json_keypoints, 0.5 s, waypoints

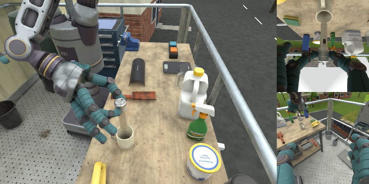R 699 -51 1206, 44 80 -42, 87 -49 -3, 202, tips 0 -119 232, 37 116 235, 0 116 235, -37 116 235. L 706 612 1153, -4 81 -58, -100 -5 -1, 36, tips 0 36 231, 37 -125 232, 0 -28 234, -37 -125 232. Camera 1072 795 1575, -72 -20 -67, -25 97 -2
{"right": {"points": [646.4, -146.9, 1256.3, 602.3, 3.3, 1209.6, 795.3, -105.5, 1203.2], "thumb": [0.0, -119.0, 232.1], "index": [36.8, 116.3, 234.7], "middle": [0.0, 116.3, 234.7], "ring": [-36.8, 116.3, 234.7]}, "left": {"points": [710.7, 513.8, 1222.6, 678.7, 610.2, 1153.0, 734.3, 612.8, 1153.3], "thumb": [0.0, 36.0, 231.3], "index": [36.8, -124.8, 231.9], "middle": [0.0, -28.0, 233.9], "ring": [-36.8, -124.8, 231.9]}}

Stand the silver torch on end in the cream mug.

{"right": {"points": [646.4, -146.7, 1256.1, 602.3, 3.5, 1209.4, 795.4, -105.3, 1203.2]}, "left": {"points": [710.2, 513.1, 1157.6, 685.5, 609.9, 1088.0, 726.4, 611.9, 1088.3], "thumb": [0.0, 17.3, 224.6], "index": [36.9, -124.9, 231.8], "middle": [0.0, 1.0, 222.3], "ring": [-36.9, -124.9, 231.8]}}
